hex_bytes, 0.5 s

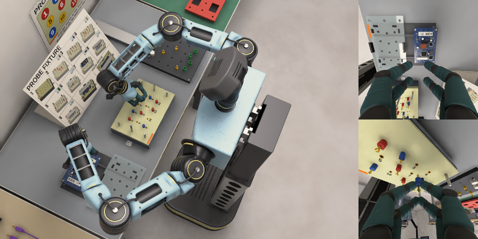R -98 1558 702, 49 86 13, -25 0 97, 4, tips 18 -10 130, 19 11 131, -19 5 130, -19 -4 130. L -298 1494 430, 0 100 0, -90 0 43, 22, tips 19 19 131, 19 -19 131, -19 -19 131, -19 19 131. Base. Camera 1672, 4 93 36, 100 -4 0

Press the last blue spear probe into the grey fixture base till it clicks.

8537F588B800800800FFF7FE79586080086788D80086F89680079C8987FC8007FF800800800CDC800800800800800800800800800800800800800800800
